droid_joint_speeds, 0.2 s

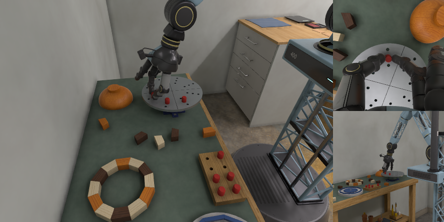R joints 12 33 12 120 -15 10 79, 707 -5 99, 33 6 -94, 37 -92 8, 13, tips 0 -19 176, 30 105 172, 0 17 178, -30 100 174. Torso joints 555. Base. Camera 693 597 490, -4 -78 -63, -100 6 -1

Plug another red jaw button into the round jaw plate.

[0.00, 0.00, 0.00, 0.00, 0.00, 0.00, 0.00, 1.00, 0.000, -0.016, 0.006, 0.000, -0.019, 0.017, 0.000, 0.029, 0.013, 0.000, 0.000, 0.000, 0.000, 0.000, 0.000, 0.00]
